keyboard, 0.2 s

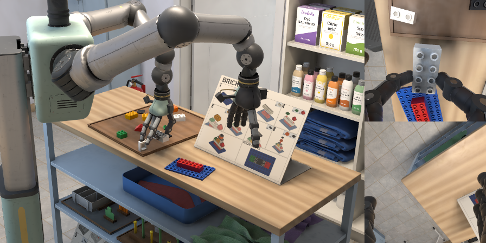R 192 691 1534, 0 100 0, -28 0 96, 126, tips 0 -75 145, 23 74 147, 0 74 147, -23 74 147. L -71 885 1939, -1 100 0, 75 0 66, 25, tips 0 22 144, 23 -78 145, 0 -21 146, -23 -89 140. Base. Camera 1835, 0 39 92, 100 -1 0

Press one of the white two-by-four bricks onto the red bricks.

L> d31 s35 q6 x15
